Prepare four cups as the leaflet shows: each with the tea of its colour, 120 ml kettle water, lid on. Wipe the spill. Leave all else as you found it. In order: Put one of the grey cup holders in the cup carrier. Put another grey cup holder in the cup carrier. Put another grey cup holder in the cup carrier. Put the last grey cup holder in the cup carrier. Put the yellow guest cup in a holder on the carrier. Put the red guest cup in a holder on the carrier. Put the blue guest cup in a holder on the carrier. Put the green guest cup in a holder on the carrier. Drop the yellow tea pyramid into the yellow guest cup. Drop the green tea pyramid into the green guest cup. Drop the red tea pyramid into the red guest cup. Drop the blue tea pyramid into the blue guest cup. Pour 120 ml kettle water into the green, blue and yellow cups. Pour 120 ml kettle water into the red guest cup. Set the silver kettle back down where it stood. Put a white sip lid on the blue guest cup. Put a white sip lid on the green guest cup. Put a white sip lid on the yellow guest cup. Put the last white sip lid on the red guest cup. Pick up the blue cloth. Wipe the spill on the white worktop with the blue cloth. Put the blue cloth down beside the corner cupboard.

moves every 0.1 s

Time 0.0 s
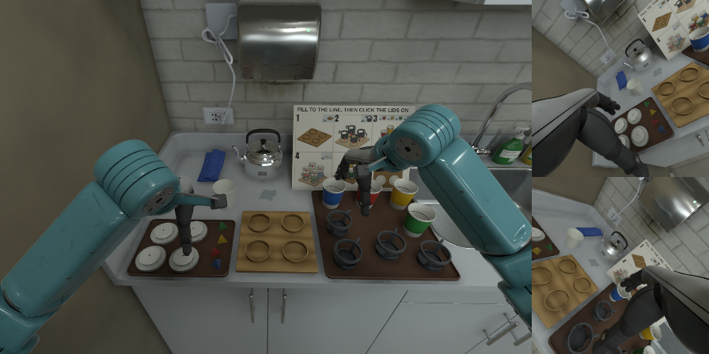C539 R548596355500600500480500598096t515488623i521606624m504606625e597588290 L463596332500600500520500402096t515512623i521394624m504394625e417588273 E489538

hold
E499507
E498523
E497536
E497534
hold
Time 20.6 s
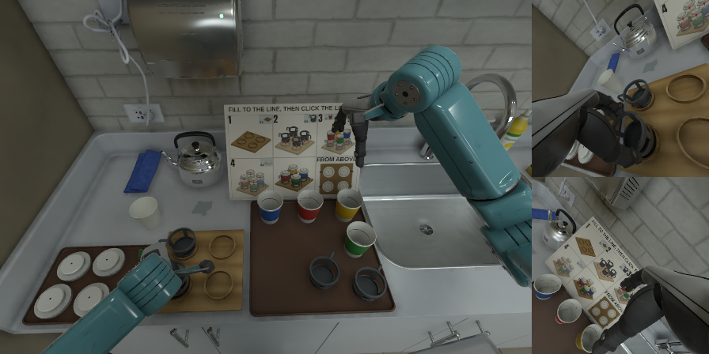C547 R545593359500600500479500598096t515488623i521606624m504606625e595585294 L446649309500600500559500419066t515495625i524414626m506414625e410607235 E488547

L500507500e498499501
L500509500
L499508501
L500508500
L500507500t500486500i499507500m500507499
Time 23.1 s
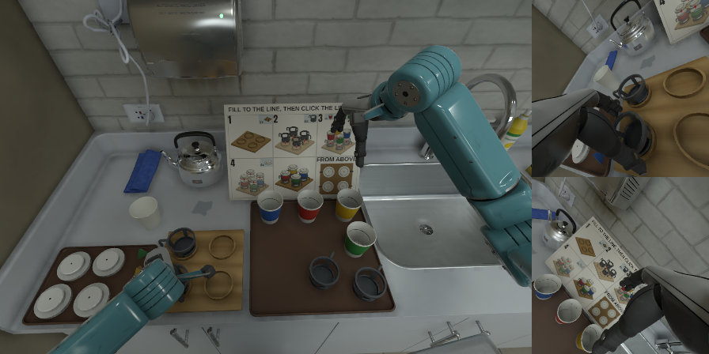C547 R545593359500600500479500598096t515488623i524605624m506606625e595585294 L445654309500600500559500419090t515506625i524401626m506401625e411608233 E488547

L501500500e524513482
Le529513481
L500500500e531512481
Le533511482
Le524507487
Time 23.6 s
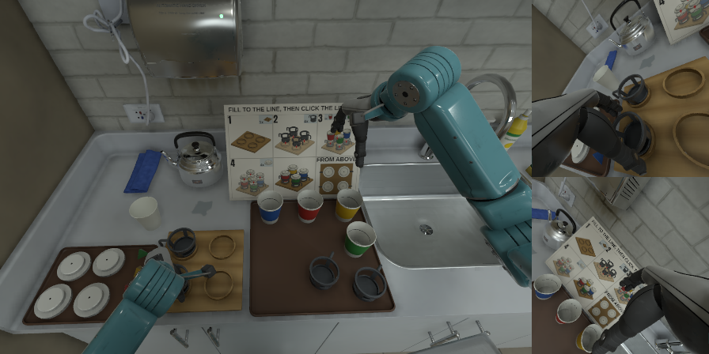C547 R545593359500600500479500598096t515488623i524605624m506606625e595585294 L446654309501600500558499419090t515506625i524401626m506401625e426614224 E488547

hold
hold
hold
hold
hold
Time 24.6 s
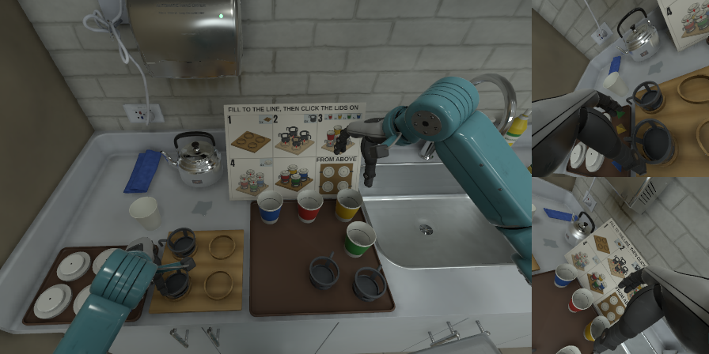C547 R549602348500600500461500592093t515493624i524599625m506601625e605587281 L436643310500600500553500415090t515506625i524401626m506401625e421613224 E488547

R515536456500479500500t500502500i500499500m500499500 L449478506500512500500i500502500m500502500
R515537456499478500500t500504501i500498501m500497500 L445481507500513500500t500494500i500507500m500508500
R515537456499478500500t500506501i500497501m500496500e526490450 L444483507500514500500t500490500i500511500m500512500
R515537457499479500500t500497500i500501500m501500500e521489453 L445485507500513500500i500510500m500512500
R515537458499480500500i500502499m500501500e516488458 L449486507500512500500t500492499i500510500m500512500
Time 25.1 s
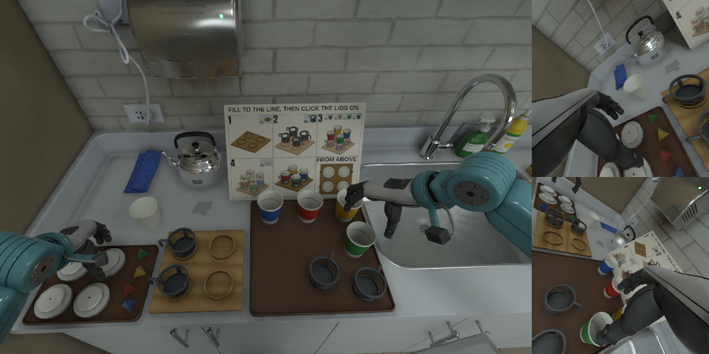C547 R556619328500600501431499573082t515500626i524596627m506598626e620584255 L411634313500600500533500406073t515498625i523410626m506410625e398602222 E488547

R514538462499481500500 L460488505500509500500t500492500i500510500m500512500
R512538468500484500500 L472491504500507500500t500491500i500510500m500512500
R509538475500487499500 L486496502t500490500i500511500m500511500
R507537481499491499500 Lt500491500i500505500m500505500
R504533489499495500500 Lt500491500i500506500m500503500
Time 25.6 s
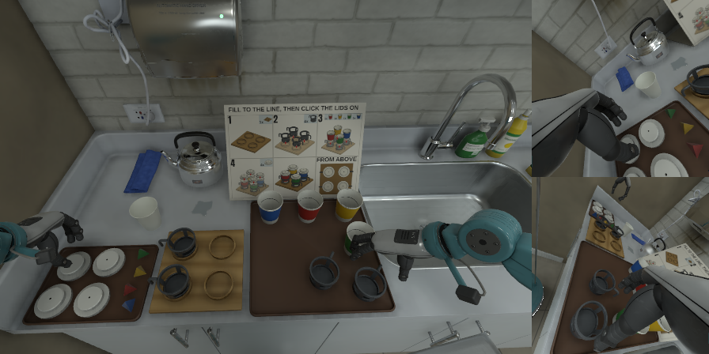C547 R563640310500600500413500549090t515494625i524599625m506599626e624581242 L396629315500600500521500402042t515484625i523426626m506428626e390595221 E488547

R502526495500497500500 Lt500499499i500503499m500502499
R500514499 Lt501494499i500507499m500505499
R500505499 Lt500496500i500501500m500501500
Lt501494500i500502500m500501500
Lt500499500i500498500m500498500
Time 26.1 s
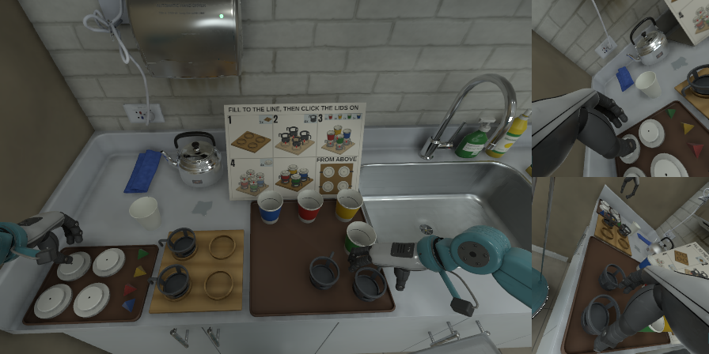C547 R563647309500600500411500546090t515494625i524599625m506599626e622583241 L396629315500600500521500402031t515477624i523431625m506431625e390596221 E488547

hold
R500503500
R499508501
R499513501
R500515501
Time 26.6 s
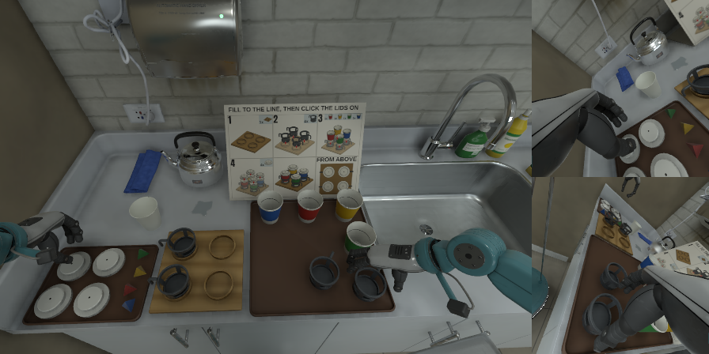C547 R563650309500600500411500546090t515494625i524599625m506599626e621584241 L396629315500600500521500402032t515477624i523430625m506430625e390596221 E488547

R500515500t500503500i500494500m500495500
R500514500t500509500i500489500m500489500
R500510500t500510500i500488500m500489500
Rt500509499i500496500m500490500
Rt500507499i500495500m500495500
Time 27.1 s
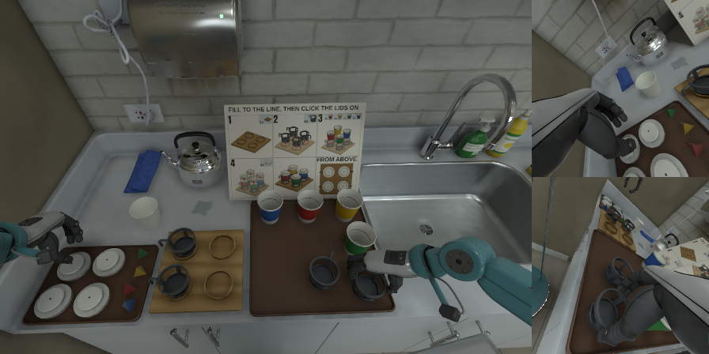C547 R563656309500600500411500546069t515504625i524588625m506588626e619587241 L396629315500600500521500402032t515477624i523430625m506430625e390596221 E488547

Rt499500500i500498500m500499500
Rt500507501i500494500m500496499
Rt501516501i499491500m500492499
Rt501519500i499491500m500492499
R500498500t501520499i499489500m500490499
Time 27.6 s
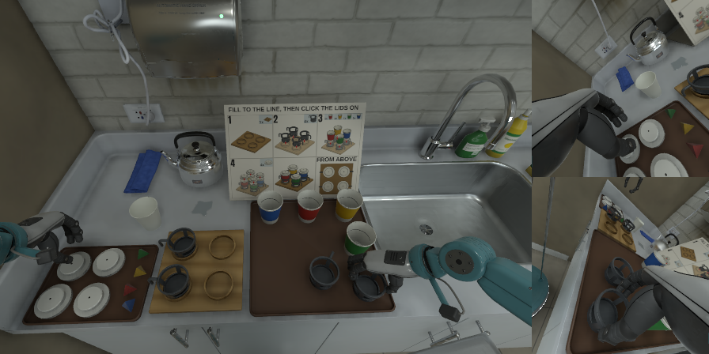C547 R563656309500600500411500546067t515505625i524586625m506586625e619587241 L396629315500600500521500402032t515477624i523430625m506430625e390596221 E488547

R499487500
R496474501500501500500t501519499
R488463504500503500500e504495502
R479459507499506500500e498503507
R465466510500509500500e487517513
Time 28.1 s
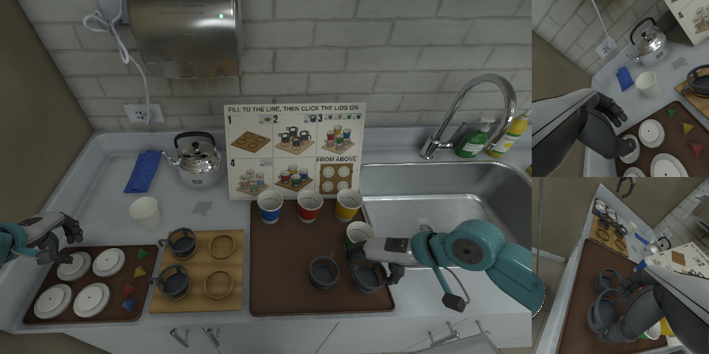C547 R558642310500600500414500550066t515505625i524585626m506586625e621585243 L396629315500600500521500402032t515477624i523430625m506430625e390596221 E488547

R454478514500511500500e473532519
R446491516500513500500e458542522
R442499518500514501500e447544522
R440504518500515501500
R440506517501515500500
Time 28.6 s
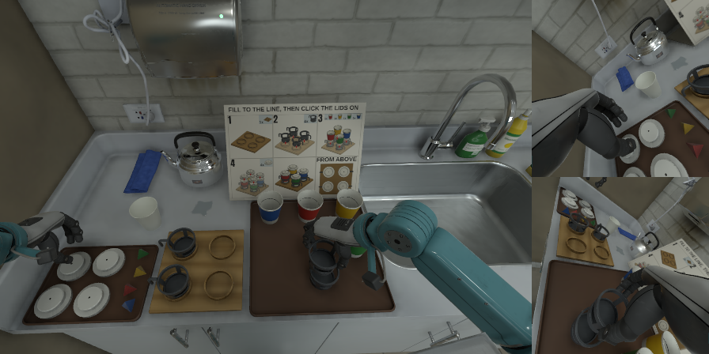C547 R531638319500600499428501569066t515505625i524585626m506586625e598605253 L396629315500600500521500402032t515477624i523430625m506430625e390596221 E488547

R441507517501514500500
R441507517500514500500
R441507517500514500500e438512516
R440507517501514500500e450502525
R442508517501514500500e460494534
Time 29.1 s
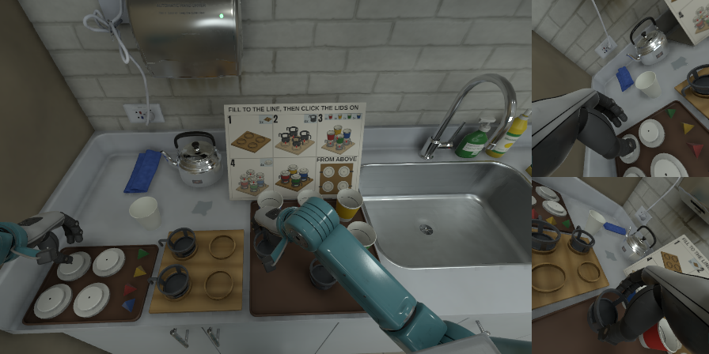C547 R499641327500600499448501586066t515505625i524585626m506586625e566613263 L396629315500600500521500402032t515477624i523430625m506430625e390596221 E488547

R445509517501514500500e463488536
R449510516500513501500e460487529
R453511514500512501500e457488518
R464513510500509500500e466490512
R477514506500506500500e480491510
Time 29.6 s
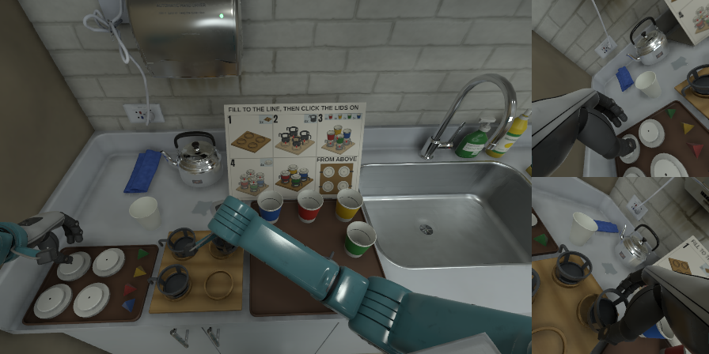C547 R473646335501600500469500595066t515505625i524585626m506586625e545607277 L396629315500600500521500402032t515477624i523430625m506430625e390596221 E488547

R491511503e493495506
R498505501
hold
hold
hold
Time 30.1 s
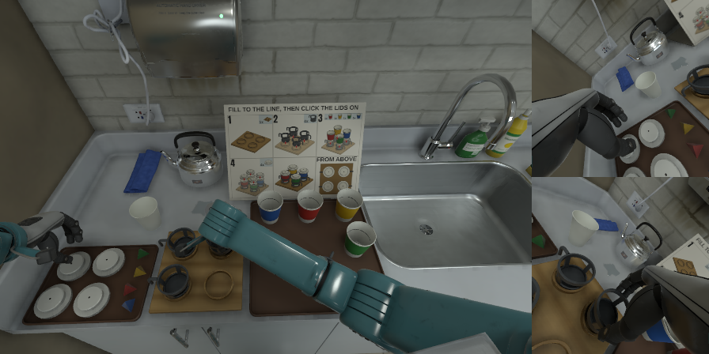C547 R471649336500600500471500596066t515505625i524585626m506586625e543605278 L396629315500600500521500402032t515477624i523430625m506430625e390596221 E488547

R500504501
R500507502e502497505
R500508502e503496507
R500508501e503497506
R500508500e501500503
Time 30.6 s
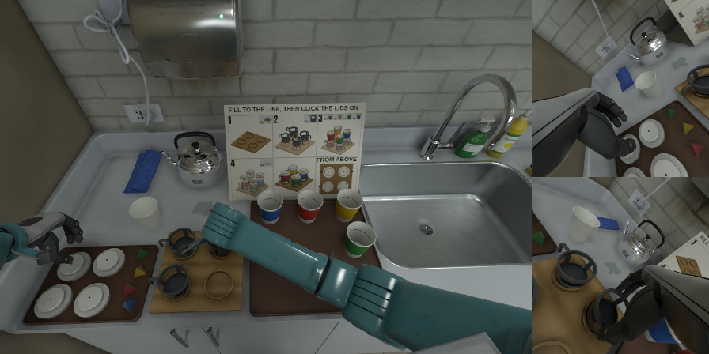C547 R471652336500600500471500596066t515505625i524585626m506586625e544604280 L396630315500600500521500402032t515477624i523430625m506430625e390596221 E488547

R500508500t500515500i499492500m500493499
R500505500t500505500i500497500m500498500
R500503500t500499500i500501500m500501500
Rt500499500i500501500m500501500
Rt500499500i500502500m500502500
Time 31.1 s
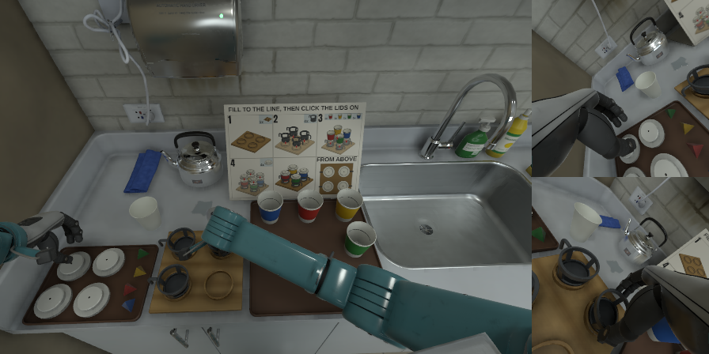C547 R471654337500600500471500596069t515503625i524586626m506587625e544605280 L396629315500600500521500402032t515477624i523430625m506430625e390596221 E488547

Rt500498500i500503500m500503500
Rt500495500i500508500m500507500
Rt500491500i500511500m500511500
Rt500493500
Rt500498500
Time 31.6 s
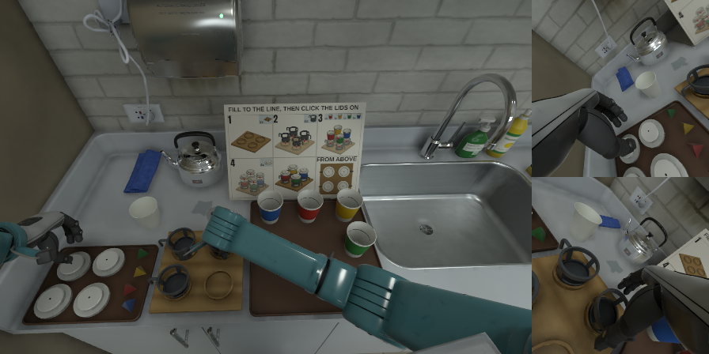C547 R471654336500600500471501596090t515494625i524598626m506598626e544605280 L396629315500600500521500402032t515477624i523430625m506430625e390596221 E488547

R502493499500499500500t500501500
R507482498500496500500
R519476494500489500500
R536477489500480500500
R550484484500472500500
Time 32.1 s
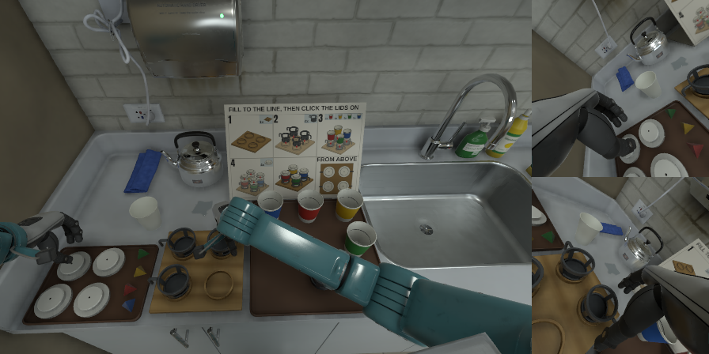C547 R476647335500600500460500592090t515495625i524599626m506599625e556606281 L396629315500600500521500402032t515477624i523430625m506430625e390596221 E488547

R558492482500467500500e580489504
R562498480499465500500
R563500480499464500500
R562500480499464500500
R562500480499464500500
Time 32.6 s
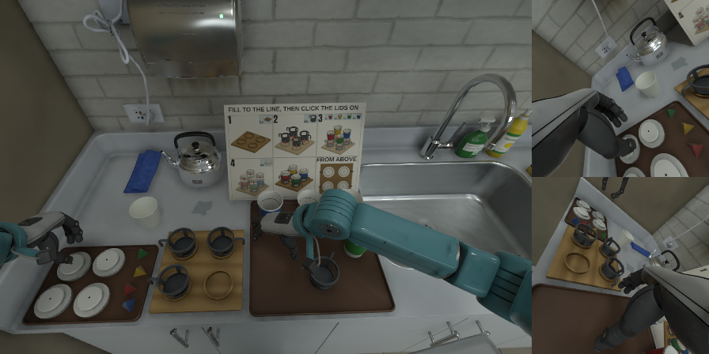C547 R507644325500600501415500553090t515495625i524599626m506599625e596594282 L396629315500600500521500402032t515477624i523430625m506430625e390596221 E488547

R560502481499466500500
R556504483499469500500
R545506487499475500500
R531509492499483500500
R517509496499490500500
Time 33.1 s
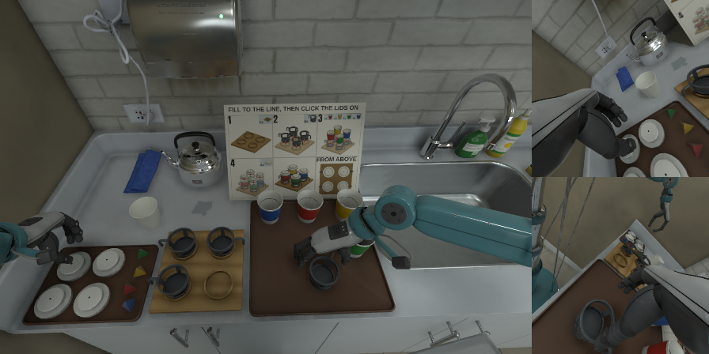C547 R535646316500600501400500500090t515495625i524599626m506599625e615578279 L396629315500600500521500402032t515477624i523430625m506430625e390596221 E488547

R507506498
hold
hold
hold
R500505500
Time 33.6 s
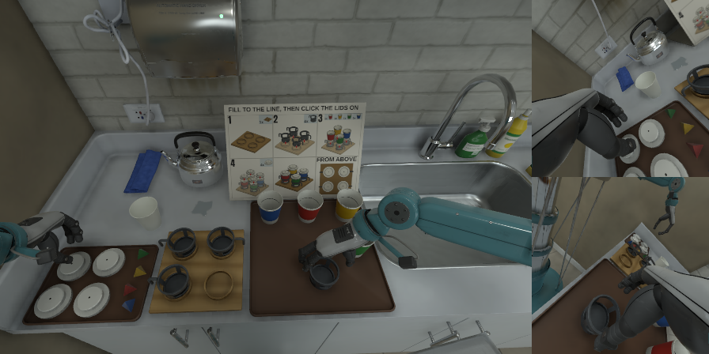C547 R537647316500600500400500496090t515495625i524599626m506599625e615578279 L396629315500600500521500402032t515477624i523430625m506430625e390596221 E488547

R499511500
R499515500
R500515500t500501500i500499500m500498500
R500514500t500507500i500493500m500492500
R500512500t500511500i500489500m500488500
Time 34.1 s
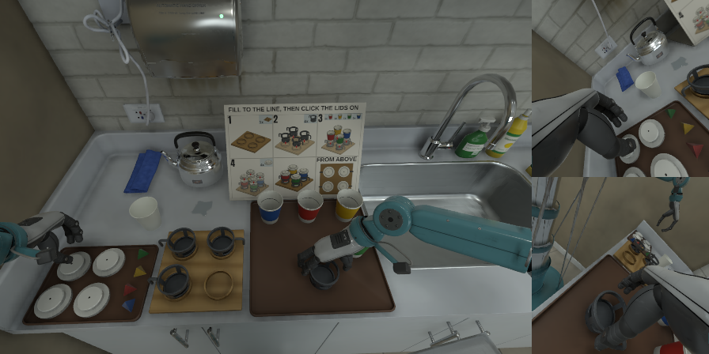C547 R537654316500600500400500496085t515497625i524597626m506596625e613581278 L396629315500600500521500402032t515477624i523430625m506430625e390596221 E488547

R500508500t500510500i500490500m500488500
R500503500t500508500i500492500m500495500
Rt500497500i500497500m501500500
Rt500503500i500501500m500498500
Rt500511500i499497500m500494499
